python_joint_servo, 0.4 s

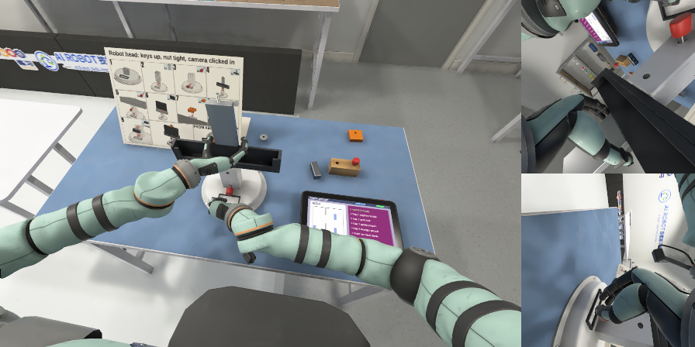R joints 43 9 -73 95 13 -62 20, 388 155 56, 63 1 -78, 10 99 10, 8, tips 13 29 104, 18 49 105, 4 50 105. L joints 18 57 -41 123 -34 -20 5, 486 161 202, 100 0 -6, 0 100 1, 68, tips 13 1 105, 18 -79 105, 4 -80 105. Torso joints 257. Base. Camera 124 14 632, 55 10 -83, 16 -99 -2
right.servo_j([0.758, 0.149, -1.273, 1.656, 0.220, -1.087, 0.356])
right.gripper.move(0.008)
right.move_thumb(0.013, 0.029, 0.104)
right.move_index(0.018, 0.049, 0.105)
right.move_middle(0.004, 0.050, 0.105)
left.servo_j([0.317, 0.994, -0.720, 2.146, -0.597, -0.351, 0.090])
left.gripper.move(0.068)
left.move_thumb(0.013, 0.001, 0.105)
left.move_index(0.018, -0.079, 0.105)
left.move_middle(0.004, -0.080, 0.105)
torso.move(0.257)
base.move(0.000, 0.000, 0.000)

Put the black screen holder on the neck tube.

right.servo_j([0.798, 0.131, -1.365, 1.554, -0.031, -1.006, 0.298])
right.gripper.move(0.000)
right.move_thumb(0.013, 0.035, 0.104)
right.move_index(0.018, 0.043, 0.105)
right.move_middle(0.004, 0.043, 0.105)
